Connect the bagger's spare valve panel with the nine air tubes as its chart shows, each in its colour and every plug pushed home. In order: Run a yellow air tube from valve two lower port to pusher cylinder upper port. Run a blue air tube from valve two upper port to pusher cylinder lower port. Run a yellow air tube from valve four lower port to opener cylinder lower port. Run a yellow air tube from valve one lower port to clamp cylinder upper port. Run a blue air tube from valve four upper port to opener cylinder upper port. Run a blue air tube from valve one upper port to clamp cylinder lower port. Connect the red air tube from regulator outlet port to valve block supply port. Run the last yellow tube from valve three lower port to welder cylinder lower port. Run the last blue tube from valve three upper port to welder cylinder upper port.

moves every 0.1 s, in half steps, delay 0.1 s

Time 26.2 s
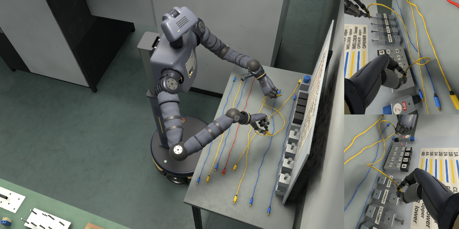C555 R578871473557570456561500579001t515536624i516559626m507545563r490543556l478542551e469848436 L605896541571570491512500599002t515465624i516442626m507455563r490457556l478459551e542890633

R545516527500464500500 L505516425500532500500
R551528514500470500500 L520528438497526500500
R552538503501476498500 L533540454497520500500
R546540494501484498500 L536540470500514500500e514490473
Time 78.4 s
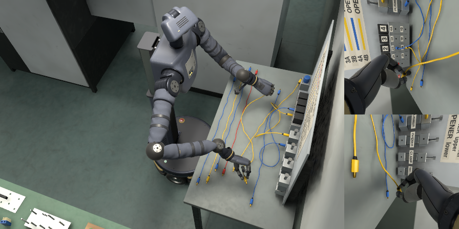C555 R548897424519570431596500526001t515535625i516559626m507544565r490542558l479541552e441839434 L598890547561570538447500585002t515465624i516441626m507455565r490458558l478459553e540893618

R534500549498462499500t501511497i502489497 L491490447500538500500
R536500550500462500500t501510497i502491497 L491494447500538500500t501491497i501509497m500500499l501499499
R537498551500464500500t501511497i501489497m500500499r499500499l500500499 L492498445497538500500t501489496i502511496r500499499
R539500552500462500500t501512496i501488496 L493502444497538500500t501488496i502512496l500499499
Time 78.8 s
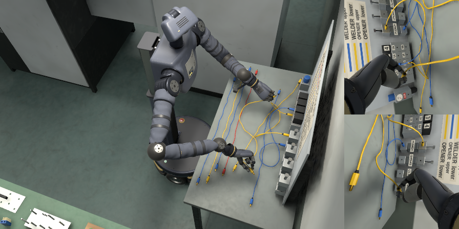C555 R557897435538569439585500552001t515535625i516559626m507544564r490542557l479541552e444841434 L597889534569570519474500597002t515465624i516441626m506455564r490458557l479458552e544890617

R540500551500462500500t501511497i501489497r500501499 L495506442500538500500t501486495i502513495r500499499
R541502549500462500500t501512496i502488496m500501499r500501499 L497512439500538500500t501485495i502515495m500500499
R544504551501462498500t501513496i502486495e542498496 L496518436499538502500t502485495
R547504551501462498500t501515495i502485494 L498524437499538502500
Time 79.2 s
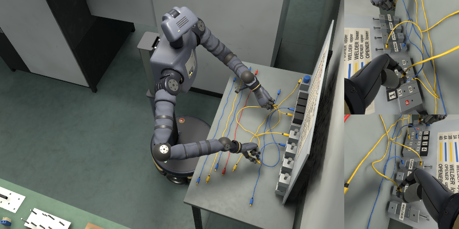C555 R567898447554569452566500575002t515535625i516558626m507545563r490543556l478541551e452842433 L596891520572570498503500600001t515465624i516441626m506455563r490457556l478458551e548887615

R550508548500464500500t502517494i503484494 L505532437498536499500
R554516541498466499500 L513538440498534499500
R559528527498470499500t502516494 L524546446500530500500
R559538510500476500500 L534550456499524502500
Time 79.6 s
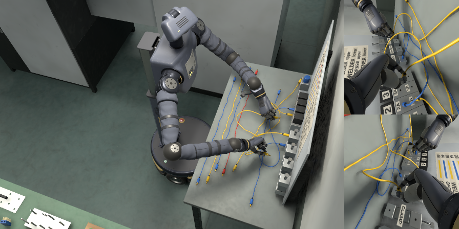C555 R579901456565569467545500589001t515535625i516558626m507545563r490543556l478541551e465843434 L599900506569570481528499596001t515465624i516442626m506455563r490457556l478458551e552883611

R551540497500484500500t501511496i502488496l500501499 L538546471499516502500
R539536491500490500500t501510497i501490497 L536540484498508499500
R526528491500494500500t501509498i501492498l501500500 L527530490498504499500
R516520494m500499501r500499501l501499501 L519520494500504500500t501487496i502512496r500500499
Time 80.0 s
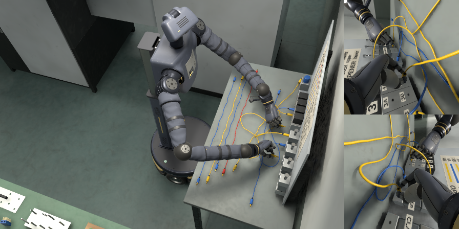C555 R588909455567569473537500593002t515535625i516559626m507545563r490543556l478542551e474852438 L606909501567569475535500594001t515465624i516442626m506455563r490457556l478458551e554879608

R508510496 L510510497t501492498i501508498
Rm500499502l500500501 Lt501493498i501506498m500500501r500501500
Lr500501501l501501501
Lm500500502
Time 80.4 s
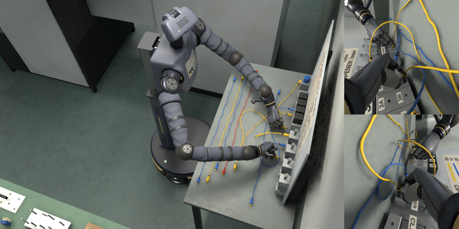C555 R590911455567569473537500593001t515535625i516559627m507544565r490542557l478541552e475853439 L607910500567570474537500593002t515465624i516441626m506455564r490458556l478458551e555879607

Lr500500501
hold
R502500501t501512496i501487495 L503500500t501489496i502511496
R503498500t501513496i501486495m500501499 L506498499t501488496i502512496m500500499r500499499
R504498498i502486495m500501498r500501499l500500499 L507496497499500502500l500499499
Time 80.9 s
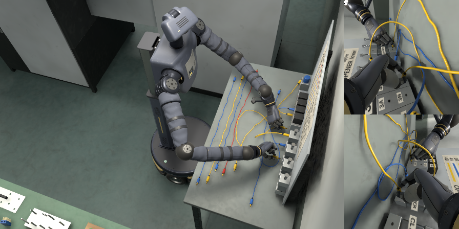C555 R590911455567569473537500593001t515535625i516558626m507544565r490542557l478541552e475853439 L608910500567570474537500593002t515465624i516441626m506455565r490458557l478459552e555878607

R504498498t501514495 L508498496m500500498
R506498499 L510498497
R506498499 L510500497r500500499
R505498496 L510500497
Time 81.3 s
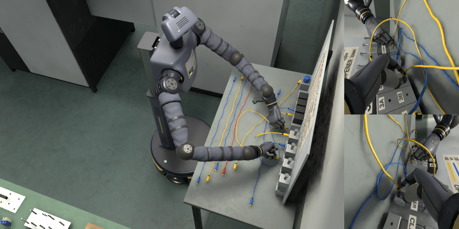C555 R591910454567569473537500593001t515535625i516558626m507545563r490543556l478541551e476853439 L610909500567570474536500593001t515465624i516441626m506455563r490457556l478458551e556877606

R508498496 L510500497
R510500497 L512498497
R511500495 L514500498
R512500494 L517500497t500485495i502515495
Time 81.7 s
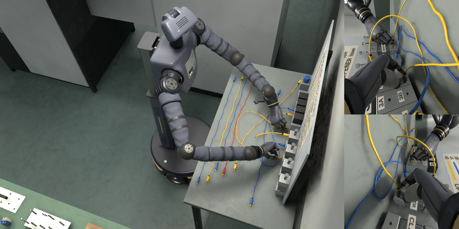C555 R592910454567569473537500593001t515535624i516558626m507545563r490543556l478541551e478854440 L612909499566570474537500593001t516465624i516441626m506455563r490457556l478458551e557876604

R513500495 L517502497t501483494i503517494
R516500492t502516494i503484494 L520502497t501480493i503519493
R517502490t502519493i503482493 L524502497t501478491i504522491
R519502491t501521492i503479491 L524502497t500476490i504524489
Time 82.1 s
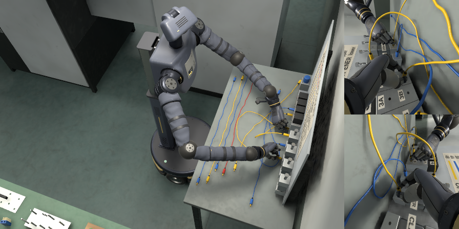C555 R594910453567569474537500593001t516536624i517558626m507545563r490543556l478541551e480855441 L613909498566570473537500593000t518464624i516441626m506455563r490457556l478458551e557874603

R521504491t501523491i503477490 L520504500i505525489
R523502489t501526490i505475489 L513514502t502484493i504520491
Rt501527489i505474489 Li504519491
Rt500526489 Lt501505502i500499500m500501511r500503510l501503508
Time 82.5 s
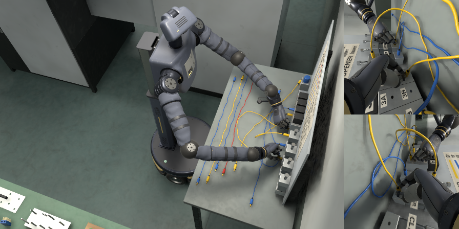C555 R596910452567569474537500593001t517536624i517558626m507545563r490543556l478541551e482855442 L615908498567569473537501593000t515456621i517447624m506455563r490457556l478458551e558874602

Ri504474488 Lt501496499i501508497m500501509r500502508l501503507
Lt502487495i503516493m500500502r500500502l500500502
L508510503t502489495i503514494m500500499r500499499l500499499
L502502501t501499499i501504498m500500501r500500501l500500501
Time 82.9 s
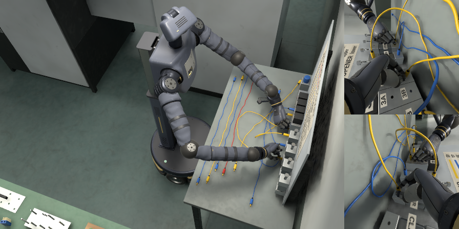C555 R596910452567569474537500593001t518536624i518557626m507545563r490543556l478541551e482855442 L615908498567569473537501593000t515456622i517447624m506456569r490459562l478460556e558874602

L499502502t501510502i499493501m500500502r500502503l501502503
L500504503502500501500t500513503i498490502m500500505r500501503
L499506502m500500502r500500502l500500502
R511504491 L494512498i499495501m500500502r500500502
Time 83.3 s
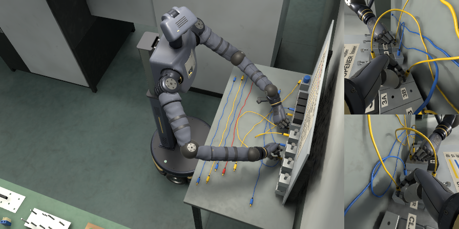C555 R596910452567569474537500593001t518535625i518557626m507545563r490543556l478541551e481855442 L615907498567570474537500593003t515466624i516440625m506457573r490460565l479462558e558874603

L491516499m500500501
L491516499
L494512501502500501500
hold
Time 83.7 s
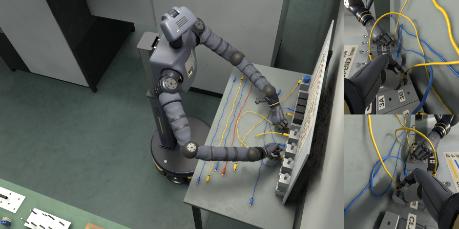C555 R596910452567569474536500593001t518536624i518557626m507545563r490543556l478541551e481855442 L612910499566570474537500593008t515470625i515437626m506456574r490460566l478461560e557876603

hold
L504504498
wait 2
L507506497
L508506496
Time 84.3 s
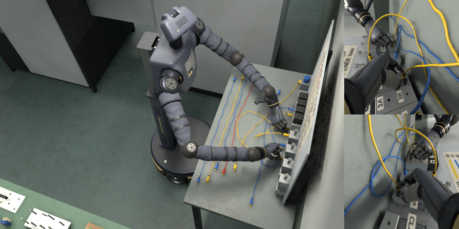C555 R596910452567569474537500593001t518536624i518557626m507545563r490543556l478541551e481855442 L612910499566570474537500593008t515470625i515437626m506456574r490460566l478461560e557876603

hold
hold
Lt500498500i500502500
Lt500494500i501506500
hold
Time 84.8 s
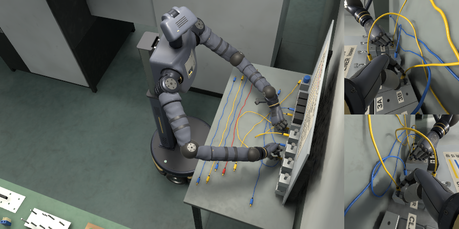C555 R596910452567569474537500593001t518536624i518557626m507545563r490543556l478541551e481855442 L612910498566570474537500593007t515469625i516438626m506456574r490460566l478461560e557875603

L503504500t500499500i501507500
Lt500497499i500503499
Lt501483494i502516493m500500498r500500498l501500499
Lt503470487i505527486m500500497r500500497l501500497
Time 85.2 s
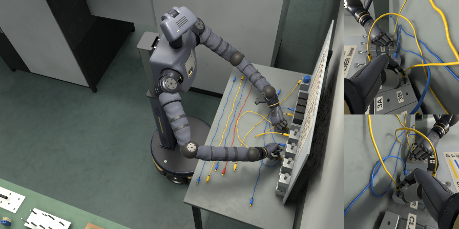C555 R596910452567569474537500593001t518536624i518558626m507545563r490543556l478541551e481855442 L612910498566570474537500593003t515467625i516442626m506456574r490460566l478461560e557876603

Lt505464483i507533482m500500497
Lm500500497r500500497l501500497
Lm500500497r500500497l500500498
Lt505466483m500500497r500500497l500500498
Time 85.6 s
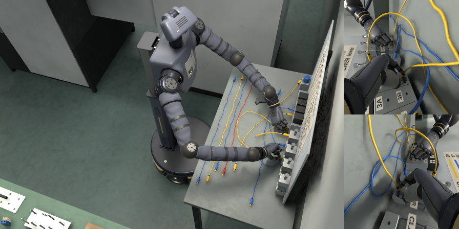C555 R596910452567569474537500593001t518536624i518558626m507545563r490543556l478541551e481855442 L612911499566570474537500593000t515465624i516443625m506456570r490460562l479461556e557876603

Lm500500497r500500497l500500498
hold
L507502497m500500497r500499497l500499498
L511500498
L517500497m500500497l500499498
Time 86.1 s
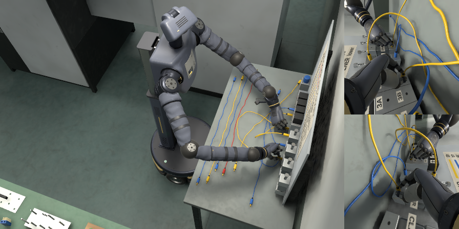C555 R596910452567569474537500593001t518536624i518558626m507545563r490543556l478541551e481855442 L613911499566570474537500593000t515464624i516443625m507456566r491460558l479460553e557875603

L522500496t504467484m500500497r499499499
L527500497
L531502495
L527502497m500499499r500499499l500499499
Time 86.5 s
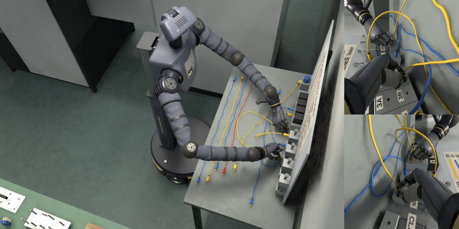C555 R596910452567569474537500593001t518536624i518558626m507545563r490543556l478541551e481855442 L614910498566571474537500593000t516464624i516443625m507456563r490459557l478459552e558874602

R513504492 L526502499498498499500
hold
hold
R506502495t499519493i502481492 L516502499t501476490i504524489r500499500
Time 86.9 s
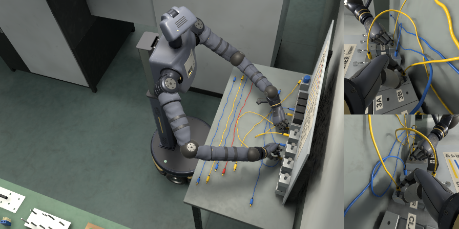C555 R596910452567569474537500593001t518536624i518558626m507545563r490543556l478541551e482855442 L614910498565571474537500593000t517464624i516443625m507455562r490458556l478458551e558874601

R501500498t499506498i500494498 L506504499t500493498i501507498r500499500
R500500500t500499500i499501500 L504504498t500501500i500499500r500501500
Rt500498500i499502500 L503504500t500502500i499498500r500501500
R500500500t500497500i499503500 Lt500503500i499497500
